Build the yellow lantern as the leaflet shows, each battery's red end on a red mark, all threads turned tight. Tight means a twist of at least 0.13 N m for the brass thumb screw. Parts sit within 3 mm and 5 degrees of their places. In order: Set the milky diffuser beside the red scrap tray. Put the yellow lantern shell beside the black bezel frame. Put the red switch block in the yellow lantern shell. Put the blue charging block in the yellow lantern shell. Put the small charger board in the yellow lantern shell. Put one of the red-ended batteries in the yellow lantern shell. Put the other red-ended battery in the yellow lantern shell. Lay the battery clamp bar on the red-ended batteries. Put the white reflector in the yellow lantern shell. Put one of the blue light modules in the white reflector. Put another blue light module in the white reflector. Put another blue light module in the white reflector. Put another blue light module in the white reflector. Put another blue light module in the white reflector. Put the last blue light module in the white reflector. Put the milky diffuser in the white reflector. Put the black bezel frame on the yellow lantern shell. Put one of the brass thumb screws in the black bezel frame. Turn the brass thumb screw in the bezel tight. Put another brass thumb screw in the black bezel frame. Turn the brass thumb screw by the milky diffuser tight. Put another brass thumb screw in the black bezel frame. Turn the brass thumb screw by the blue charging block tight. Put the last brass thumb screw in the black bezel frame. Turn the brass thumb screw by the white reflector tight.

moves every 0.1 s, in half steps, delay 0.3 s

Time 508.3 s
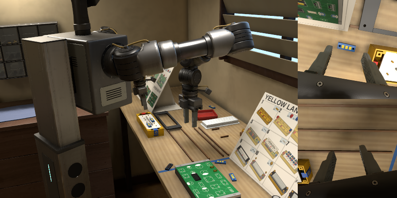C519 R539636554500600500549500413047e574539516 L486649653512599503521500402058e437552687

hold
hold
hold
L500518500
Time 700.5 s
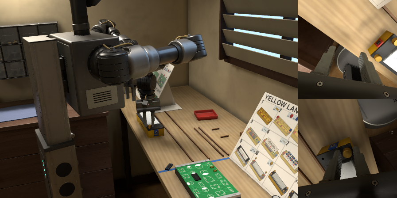C519 R492647581500600500402500478024e541553555 L467636653500600500565500424047e435542697

R500500500500366500500
R500500500500366500500
R500498500500366500500e495478506
R499500498500366500500
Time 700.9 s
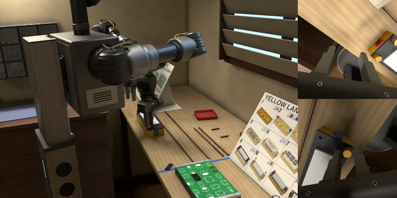C519 R492647581500600500453500412024e540550556 L467637653500600500565500424047e435542697

R500500500502366499500
R500502500502368499500
R500498500500366500500
R500498500500366500500e493482505
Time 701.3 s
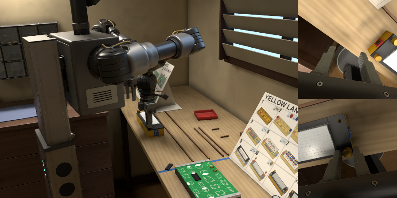C519 R492647581500600500536500407024e539546557 L467636653500600500565500424047e435542697

R500498500500368500500
R500500500500368500500
R500500500500368500500
R500500500500366500500e493482505
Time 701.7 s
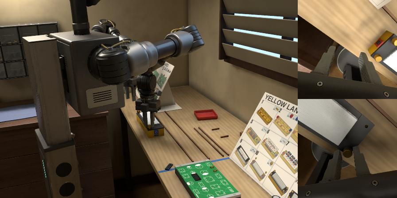C519 R492647581500600500597500477024e537543558 L467637653500600500565500424047e435542697

R499500498500366500500
R501500497500366500500
R500498500500368500500e502504496
R500498500500366500500
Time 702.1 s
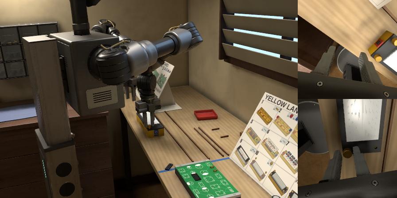C519 R492647581500600500581500559024e536540559 L467637653500600500565500424047e435542697

R500500500500368500500
R502498499500366500500
R499500498500366500500
R500500500500372500476
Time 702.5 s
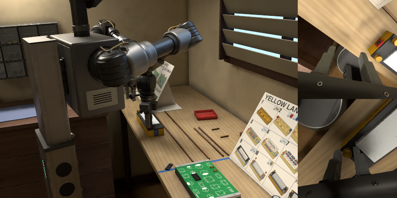C519 R492647581500600500508500600024e535540559 L467636653500600500565500424047e435543697

R500500500500410500500
R500500500500456500500
R500500500
R500500500500504500500
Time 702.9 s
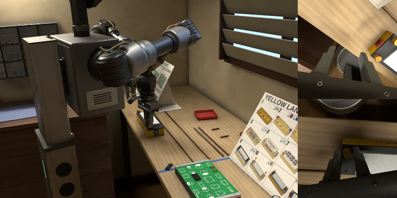C519 R492647581500600500439500579018e535539559 L467636653500600500565500424047e435543697

R500500500500544500500
R500500500500590500500e508506497
R500500500500622500500
R500500500500632500500
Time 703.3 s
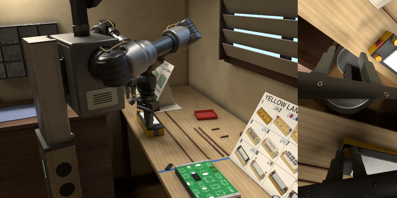C519 R492647581500600500437500578016e535539559 L467637653500600500565500424047e435543697

R500500500500634500500
R500500500501634502500e507514493
R500500500501632502500
R500500500500632500500
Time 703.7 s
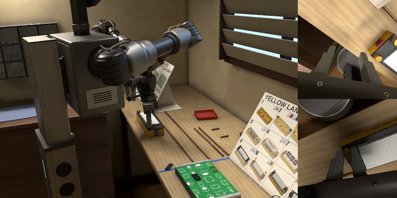C519 R492647581500600500514500599016e536541559 L467637653500600500565500424047e435542697

R499500498500634500500
R499500498500636500500
R499500498500634500500e505514497
R499500498500634500500
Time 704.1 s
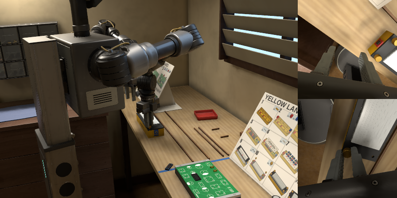C519 R492647581500600500584500555016e538544558 L467636653500600500565500424047e435543697

R499500498500634500500
R499500498500632500500
R499500498499632503500e505514494
R499500498499632503500
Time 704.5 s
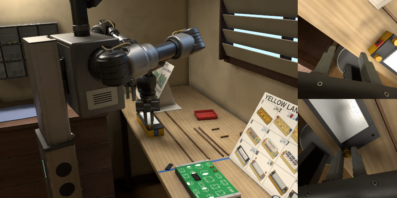C519 R492647581500600500596500471016e539547557 L467637653500600500565500424047e435543697

R499500498501634502500
R499500498500634500500
R499500498500634500500e503510498
R499500498498634501500
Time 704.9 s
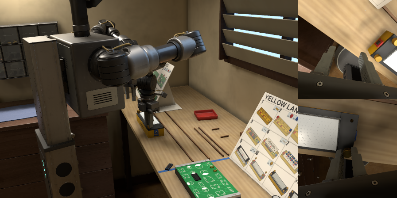C519 R492647581500600500541500409016e540550556 L467637653500600500565500424047e435543697

R500500500498632501500
R498500501498634501500e500502500
R498500501500634500500e496486505
R498500501500634500500
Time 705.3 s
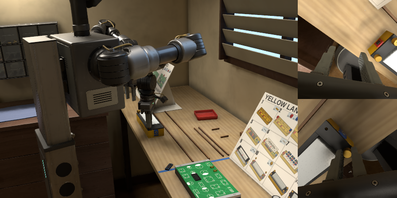C519 R492647581500600500468500405016e540551555 L467637653500600500565500424047e435543697

R500500500500634500500e503500498
R500500500501628502500
R500500500501590502500
hold
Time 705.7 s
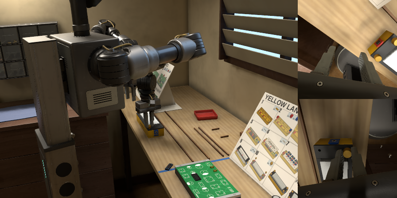C519 R492647581500600500407500463016e540551556 L467637653500600500565500424047e435543697

hold
hold
R500500500500500500510
R500500500500500500508
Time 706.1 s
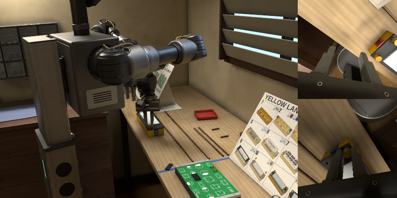C519 R492647581500600500401500513016e541553555 L467637653500600500565500424047e435542697

hold
hold
R500500500500496500500
R500500500500458500500
